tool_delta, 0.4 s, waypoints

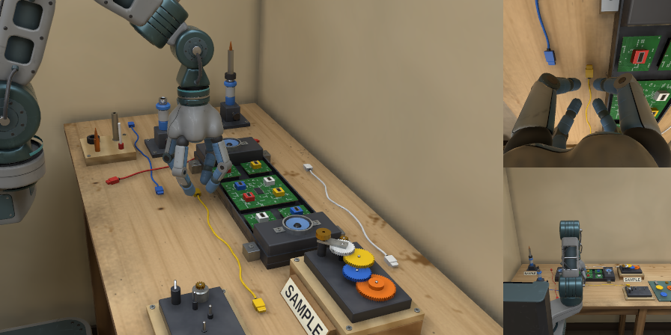R -91 535 1006, 3 99 -10, 90 -7 -43, 37, tips 0 -28 157, 28 0 158, 0 28 158, -28 0 158. Base. Camera 1359, 1 45 90, 100 -3 0

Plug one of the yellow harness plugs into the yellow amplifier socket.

R505494525502501500500t500500500i500500500m500500500r500500500
